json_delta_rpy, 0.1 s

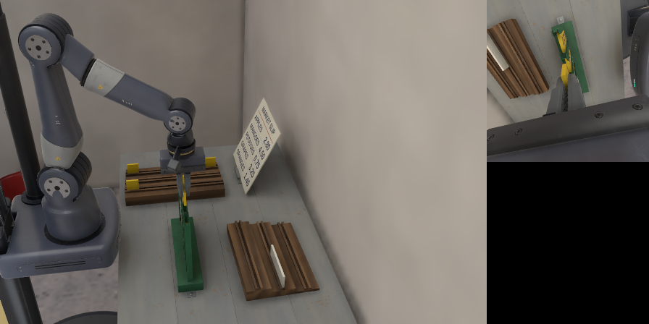R 359 -70 293, 0 1 -100, -100 0 0, 5. Base. Camera 296 -1202 1135, 16 82 -55, 98 -18 2

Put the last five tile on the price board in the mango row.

{"arm": {"position": {"x": 0.0, "y": 0.2, "z": -5.0}, "grip": 0.00}}
